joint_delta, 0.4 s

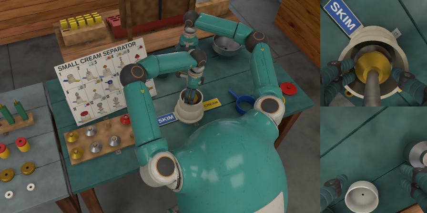R joints 116 61 -80 74 100 -92 -13, 610 -235 124, 0 0 -100, 63 77 0, 80, tips 0 -49 145, 12 48 146, -12 48 147. L joints 138 24 -91 91 -66 75 41, 395 -123 116, -1 0 -100, 64 -77 0, 56, tips 0 36 146, 12 -37 146, -12 -36 146. Torso joints 394. Base. Camera -264 448 1174, 51 -31 -80, -50 -87 2

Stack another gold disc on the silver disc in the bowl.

R500500500500500500500501t500500500i500500500m500500500 L528513527482531541485502t500502500i500499500m500499500 B500500500
